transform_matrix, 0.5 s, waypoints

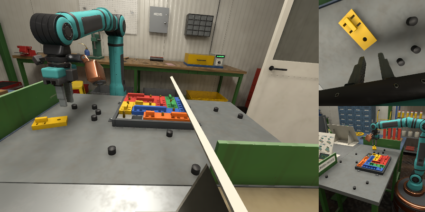R 555 -254 87, 0 0 -100, -91 42 0, 29. Camera 1130 -166 303, -83 40 -39, 40 91 7
matrix: -0.420 -0.908 0.001 0.555 -0.908 0.420 0.003 -0.254 -0.003 0.001 -1.000 0.087; gripper: 0.029

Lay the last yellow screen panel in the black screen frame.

matrix: 0.023 -1.000 -0.003 0.554 -1.000 -0.023 0.002 -0.335 -0.002 0.003 -1.000 0.063
